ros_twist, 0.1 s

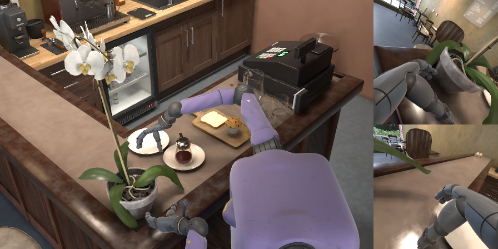R 510 -475 68, 11 43 -89, 92 -38 -6, 83, tips 17 -11 104, 26 92 107, 7 92 107. L 442 -97 79, 15 -93 -33, -92 -25 29, 83, tips 17 11 104, 26 -92 107, 7 -92 107. Camera 334 962 1237, 1 -81 -59, -100 1 -2

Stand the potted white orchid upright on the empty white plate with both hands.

right_twist: {linear: {x: -0.049, y: -0.205, z: 0.007}, angular: {x: -0.37, y: 0.13, z: -0.30}}
right_gripper: {position: 0.083}
right_thumb: {thumb_x: 0.000, thumb_y: 0.000, thumb_z: 0.000}
right_index: {index_x: 0.000, index_y: 0.000, index_z: 0.000}
right_middle: {middle_x: 0.000, middle_y: 0.000, middle_z: 0.000}
left_twist: {linear: {x: 0.000, y: 0.000, z: 0.000}, angular: {x: 0.00, y: 0.00, z: 0.00}}
left_gripper: {position: 0.083}
left_thumb: {thumb_x: 0.000, thumb_y: 0.000, thumb_z: 0.000}
left_index: {index_x: 0.000, index_y: 0.000, index_z: 0.000}
left_middle: {middle_x: 0.000, middle_y: 0.000, middle_z: 0.000}
